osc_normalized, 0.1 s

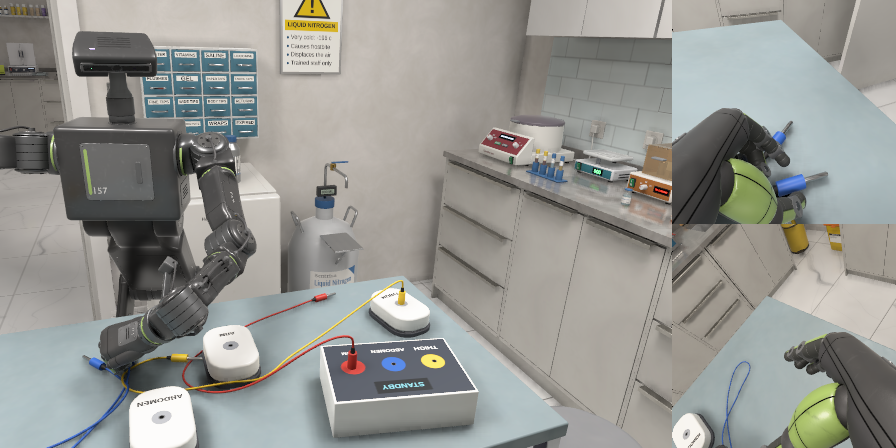R 468 -155 365, 43 70 -57, 66 -68 -32, 96, tips 15 -12 123, 21 106 124, 4 106 125, -13 107 122, -28 104 102. L 507 115 28, -58 -13 -80, -21 98 0, 16, tips 15 -25 124, 15 -69 125, 6 -43 74, -10 -40 66, -21 -39 60. Base. Camera 1367 416 608, -93 9 -35, 9 100 3

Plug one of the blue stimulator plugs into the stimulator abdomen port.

[0.000, 0.000, 0.000, 0.000, 0.000, 0.000, -1.00, 0.000, 0.000, 0.000, 0.000, 0.000, 0.000, 0.000, 0.000, 0.000, 0.000, 0.000, 0.000, 0.000, 0.000, 0.000, 0.001, 0.003, -0.023, 0.000, 0.000, 0.000, 0.65, 0.000, 0.000, 0.000, 0.000, 0.000, 0.000, 0.000, 0.000, 0.000, 0.000, 0.000, 0.000, 0.000, 0.000, 0.000, 0.000, 0.000, 0.000]
